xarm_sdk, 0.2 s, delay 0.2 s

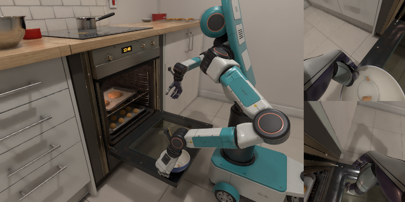R 530 -117 165, 43 47 -77, -20 -79 -58, 54, tips 15 13 122, 21 82 123, 4 82 123, -13 83 119, -27 84 106. L 262 424 56, 11 -49 -86, -38 -82 42, 3, tips 16 -42 120, 20 -60 122, 3 -59 123, -12 -55 119, -28 -67 108. Camera -60 1005 734, 50 -75 -44, -84 -55 -3
right.set_servo_cartesian([529.7, -117.1, 165.1, -143.0, -14.1, -24.4])
right.set_gripper_position(496)
right.move_thumb(14.5, 12.6, 122.1)
right.move_index(21.3, 81.9, 123.3)
right.move_middle(3.7, 82.1, 122.6)
right.move_ring(-12.6, 82.5, 119.2)
right.move_little(-27.3, 84.1, 105.8)
left.set_servo_cartesian([261.8, 424.2, 55.8, 154.0, -16.3, -17.3])
left.set_gripper_position(24)
left.move_thumb(16.0, -42.0, 120.1)
left.move_index(20.1, -60.3, 122.1)
left.move_middle(2.8, -59.0, 122.6)
left.move_ring(-11.9, -54.5, 118.7)
left.move_little(-27.8, -67.1, 107.7)

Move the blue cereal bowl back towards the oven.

right.set_servo_cartesian([529.7, -117.2, 165.2, -143.0, -14.1, -24.4])
right.set_gripper_position(500)
right.move_thumb(14.6, 12.4, 122.1)
right.move_index(21.3, 82.1, 123.3)
right.move_middle(3.7, 82.2, 122.6)
right.move_ring(-12.3, 82.2, 119.2)
right.move_little(-27.4, 83.7, 105.7)
left.set_servo_cartesian([301.2, 415.7, 75.6, 153.8, -16.2, -17.2])
left.set_gripper_position(0)
left.move_thumb(19.0, -66.3, 105.5)
left.move_index(20.5, -45.0, 116.9)
left.move_middle(4.2, -49.0, 117.5)
left.move_ring(-12.1, -54.1, 118.5)
left.move_little(-27.3, -65.6, 107.7)
